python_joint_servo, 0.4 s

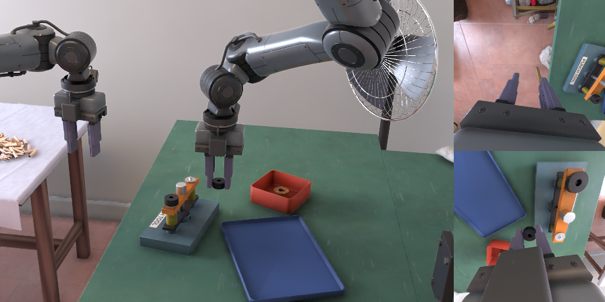R joints 29 29 -73 87 -63 -49 -63, 322 -123 108, 1 0 -100, -19 98 0, 27. L joints -15 6 -7 104 -66 -86 -106, 284 167 154, 0 0 -100, 0 -100 0, 42. Torso joints 699. Base. Camera -756 -457 702, 87 26 -42, 30 -95 3
right.servo_j([0.514, 0.504, -1.272, 1.525, -1.104, -0.850, -1.101])
right.gripper.move(0.027)
left.servo_j([-0.263, 0.103, -0.115, 1.817, -1.153, -1.498, -1.849])
left.gripper.move(0.042)
torso.move(0.699)
base.move(0.000, 0.000, 0.000)

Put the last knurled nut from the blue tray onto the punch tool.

right.servo_j([0.691, 0.428, -1.483, 1.497, -1.130, -0.751, -1.785])
right.gripper.move(0.016)
left.servo_j([-0.263, 0.106, -0.118, 1.815, -1.151, -1.495, -1.848])
